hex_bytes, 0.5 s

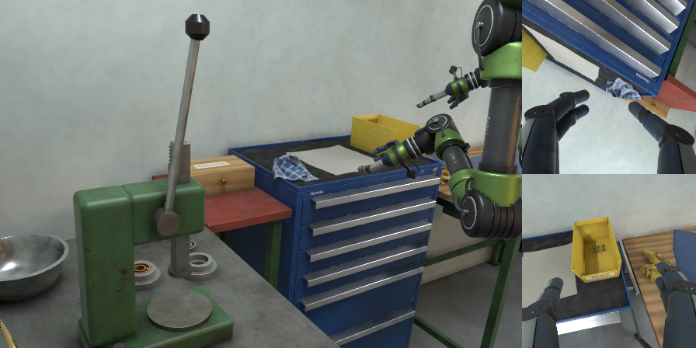R 654 297 1743, -32 64 69, 91 0 42, 126, tips 0 -75 146, 12 74 147, -12 74 147. L 348 418 1377, -48 47 75, -66 38 -65, 55, tips 0 36 146, 12 -36 147, -12 -36 147. Base. Camera 1489, 2 33 95, 100 -6 0

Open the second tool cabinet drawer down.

800800800800800800000800800800800800800800800800A9279F95E8E67375078FB800800800800800800800800800800800800
